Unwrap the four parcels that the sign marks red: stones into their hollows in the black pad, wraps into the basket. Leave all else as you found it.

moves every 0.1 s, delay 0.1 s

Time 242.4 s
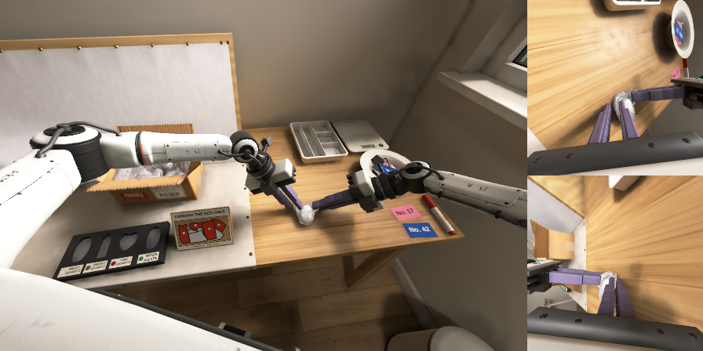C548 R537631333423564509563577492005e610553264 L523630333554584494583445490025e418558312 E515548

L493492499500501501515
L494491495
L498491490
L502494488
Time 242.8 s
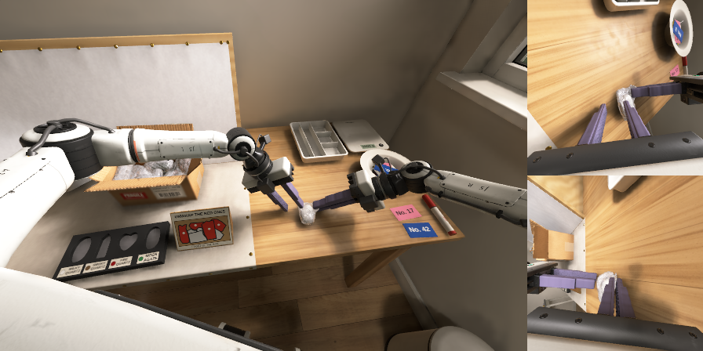C548 R538631334424564509564577492005e610553264 L521627331554584493583446489040e415556312 E515548

L503497488
L503499491
hold
hold
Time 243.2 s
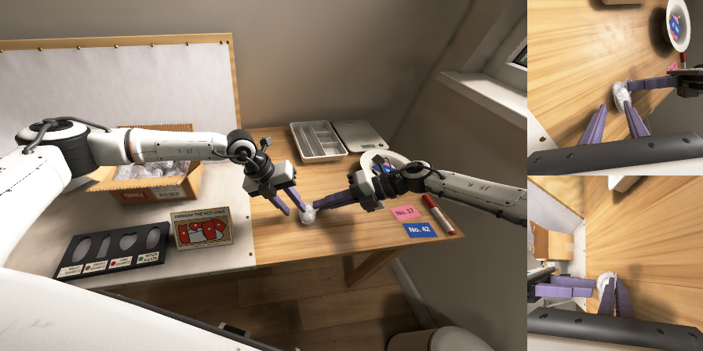C548 R538631334424564509564577492005e610553264 L522626327554584493583446489040e415555312 E515548

hold
L508505499
L516509498
L516512498
L511511499
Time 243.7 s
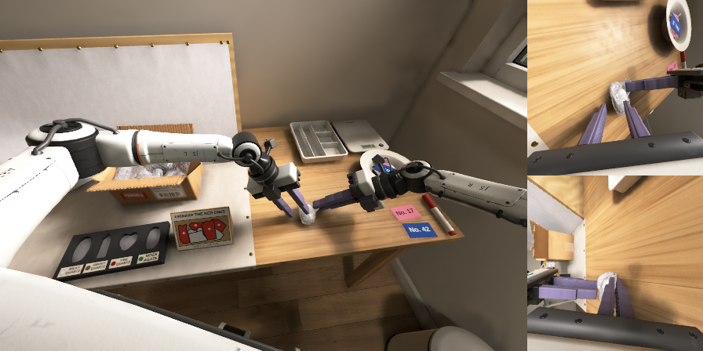C548 R538631334424564510564577492005e610553264 L526628326554584493583446489040e418556312 E515548

L505507500
hold
L499506500500499501460
hold
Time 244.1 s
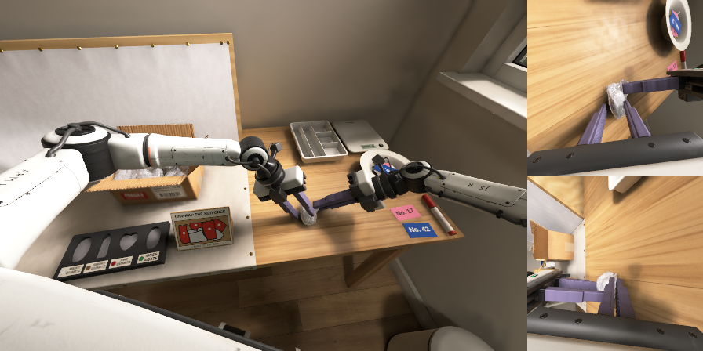C548 R538631334424564510564577492005e610553264 L529630326554584493583445489040e421558313 E515548

hold
hold
L497508500
hold
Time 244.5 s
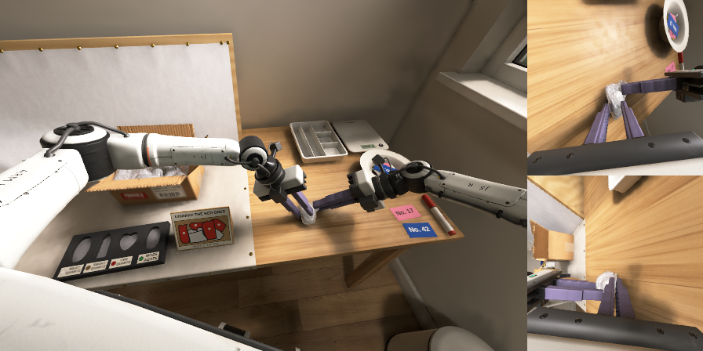C548 R538631334424564510564577492005e610553264 L529629327555583494582444489026e420558313 E515548

hold
L497510499
L496511500
L495511500
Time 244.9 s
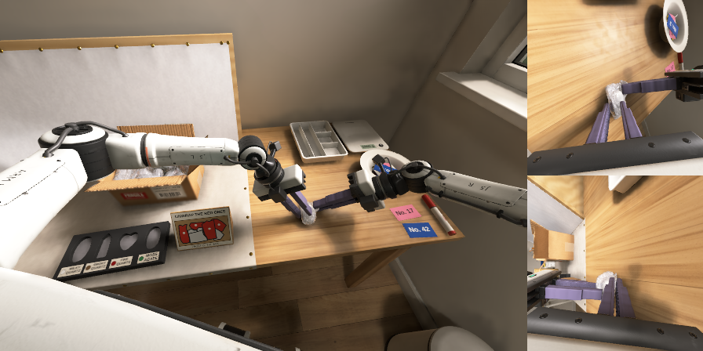C548 R538631334424564510564577492005e610553264 L529628327555583494582444489023e420558313 E515548

L495511500
L494512499
L496513499
L498513499
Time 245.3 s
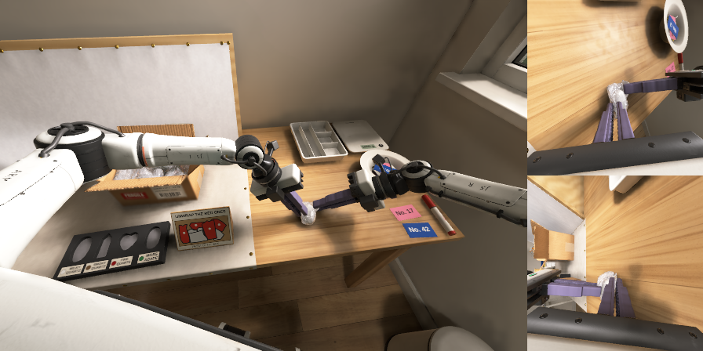C548 R538630334424564510563577492005e610553264 L527628327556583494582444489008e419558313 E515548

L498513498
hold
L499512498
hold
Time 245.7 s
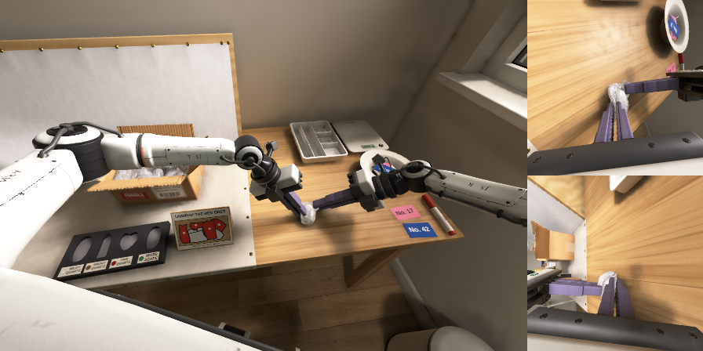C548 R538630334424564510563577492005e610553264 L527628327556583494582444490007e418558313 E515548

hold
R505504498 L494511499
R509504496 L490511499
R513504496 L486511500
R516505496 L483510500
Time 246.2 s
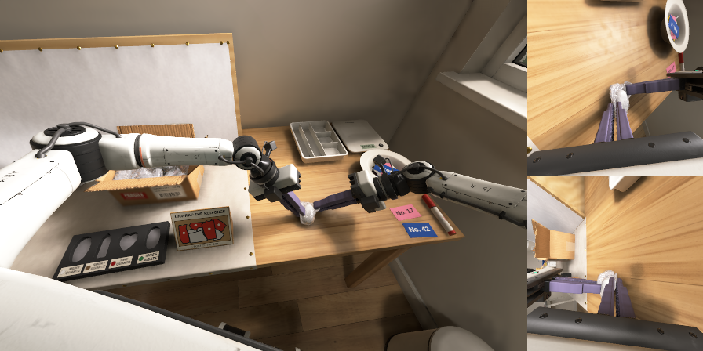C548 R538630333423563509563578492005e611553263 L526629327556583494582444489006e417558312 E515548

R518505496 L481509501
R520504497 L480506502
R519504499 L482505502e493493499
hold
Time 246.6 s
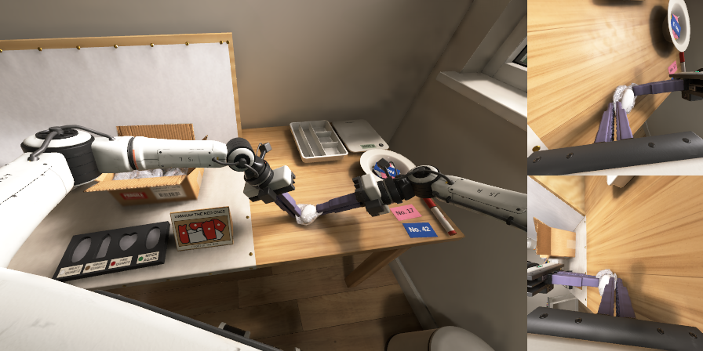C548 R540631330422562508561579492005e613553261 L523630327557582493581443489005e414558311 E515548

hold
hold
R514503503 L489505502
R510502504500501496513 L492504502
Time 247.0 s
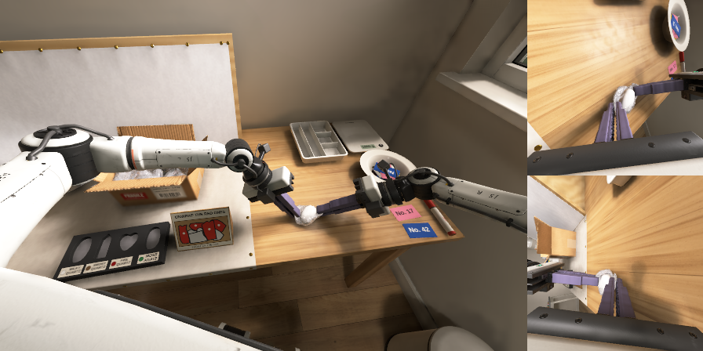C548 R540631330422561508561579493005e613554261 L523630327557582493581443489005e414558311 E515548

R506502504 L495504501
R503502504 L497504501
R503501502 L497503501
L499503501
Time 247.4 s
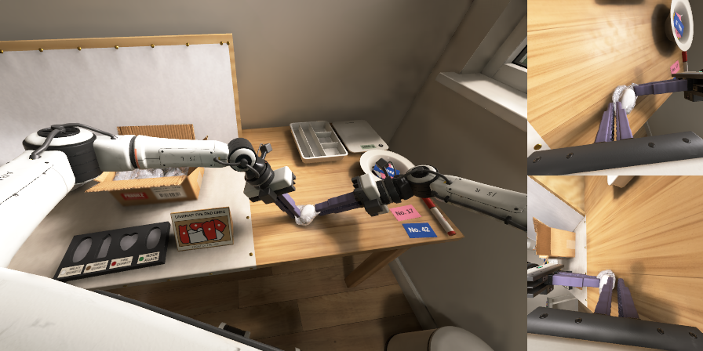C548 R539631331422563508562578492017e612553262 L523631327555583493583445490005e415558312 E515548

R510500501
R515495500500501498500
R514489499500501495500
R510485499499500491500
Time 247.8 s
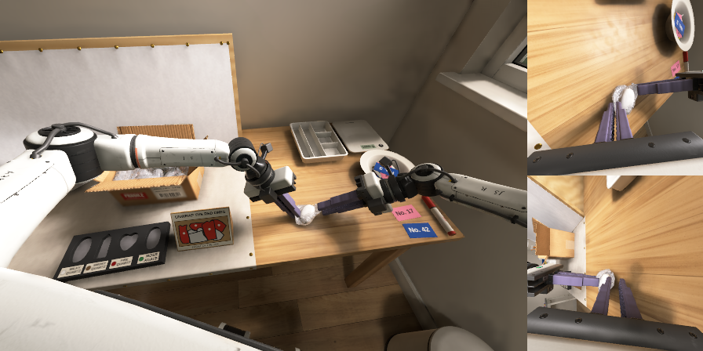C548 R542630330424564509563577492018e613552261 L523631327554584493583445490005e416557311 E515548

R501484499498500487500
R493487498498500485500
R486490497498500486500
R484493496498500488500
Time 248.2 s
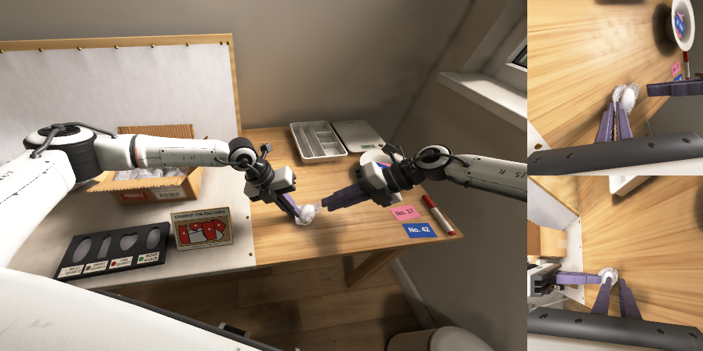C548 R543623330436577508576564491018e614539262 L523631327554584493583445490005e416557311 E515548

R485494496498500490500
R488495497499500492500
R493498498
R498500500500500499500
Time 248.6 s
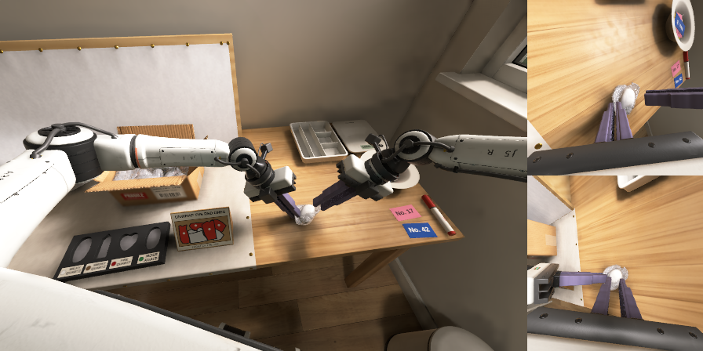C548 R537620328449586507585551489018e608528268 L523631327554584493583445490005e416557311 E515548

hold
R500500500
R498500500
R493501503
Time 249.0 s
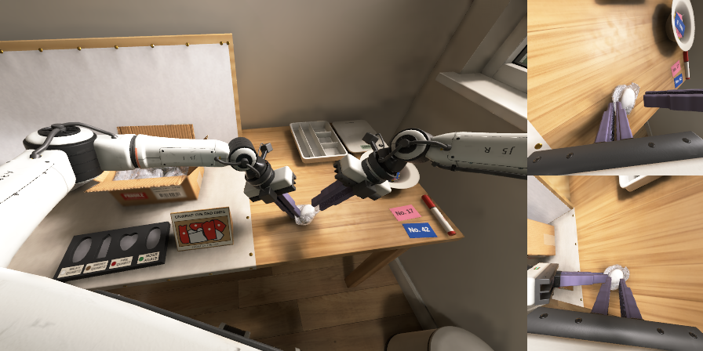C548 R536620328450586507586550489018e607527268 L523631327554584493583445490005e416557311 E515548

R486503505
R482505506
R482507507
R489510505
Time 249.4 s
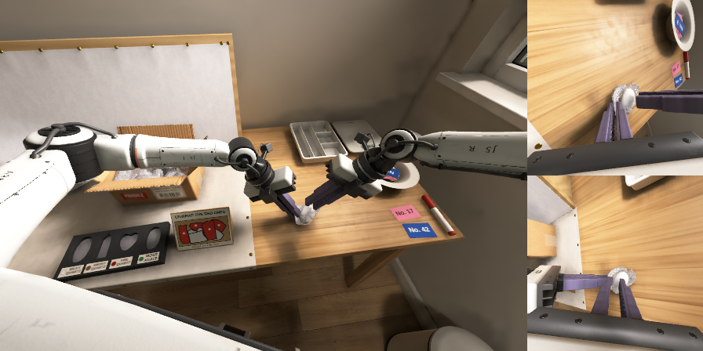C548 R531621330450586506586550489018e604528271 L523631327554584493583445490005e416557311 E515548

R496513502500500500500
R500513500
R500512499 L498503500
L497504495500500502500
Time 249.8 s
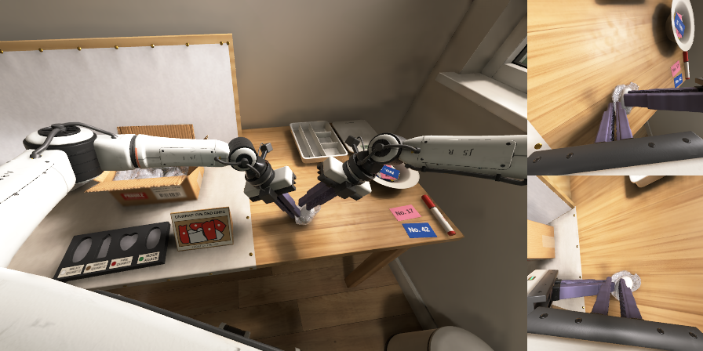C548 R528625331450586507586550489017e601531274 L523631327554584494583445490005e416557312 E515548

L495504490500500504500
L493504484500500505500
L492504480499501505500
L492504479499501506500
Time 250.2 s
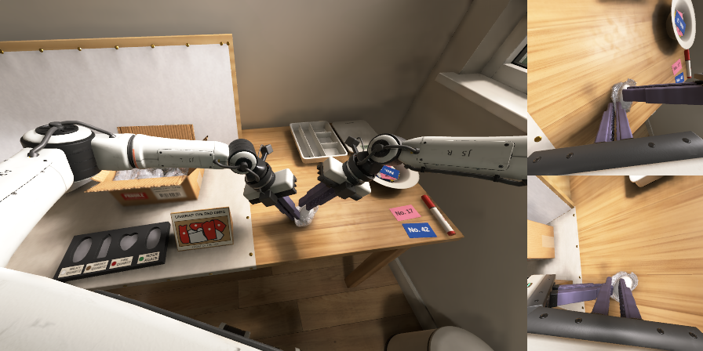C548 R528625331450586506586550489017e601531274 L522630324552585495584447490005e415556312 E515548

R501509500 L492504477499501507500
L491504475498502507500
L491504475498502506500
L492502476498501505500
